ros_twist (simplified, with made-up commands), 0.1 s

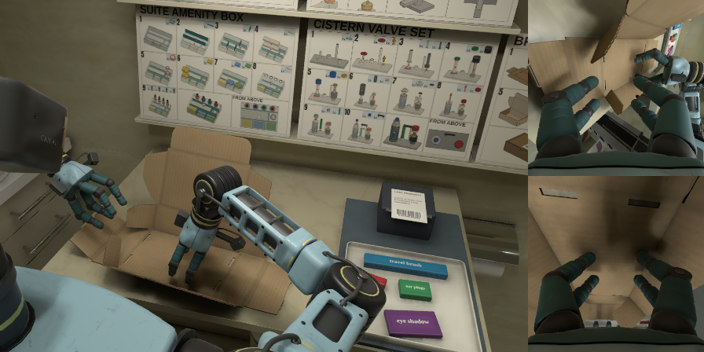R 482 13 24, 0 34 -94, -100 1 0, 53, tips 19 -35 131, 19 34 131, -19 35 131, -19 -34 131. L 522 206 89, -8 -76 -64, -7 -64 77, 46, tips 19 31 131, 19 -31 131, -19 -31 131, -19 31 131. Base. Camera -146 -289 690, 82 18 -55, 24 -97 2

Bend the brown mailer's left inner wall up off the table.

right_twist: {linear: {x: 0.000, y: 0.000, z: 0.000}, angular: {x: 0.00, y: 0.00, z: 0.00}}
right_gripper: {position: 0.038}
right_thumb: {thumb_x: 0.000, thumb_y: 0.000, thumb_z: 0.000}
right_index: {index_x: 0.000, index_y: 0.000, index_z: 0.000}
right_middle: {middle_x: 0.000, middle_y: 0.000, middle_z: 0.000}
right_ring: {ring_x: 0.000, ring_y: 0.000, ring_z: 0.000}
left_twist: {linear: {x: 0.015, y: 0.144, z: -0.010}, angular: {x: 0.12, y: 0.01, z: 0.00}}
left_gripper: {position: 0.035}
left_thumb: {thumb_x: 0.000, thumb_y: -0.051, thumb_z: -0.010}
left_index: {index_x: 0.000, index_y: 0.076, index_z: -0.015}
left_middle: {middle_x: 0.000, middle_y: 0.076, middle_z: -0.015}
left_ring: {ring_x: 0.000, ring_y: -0.077, ring_z: -0.015}
cmd_vel: {linear: {x: 0.000, y: 0.000}, angular: {z: 0.00}}
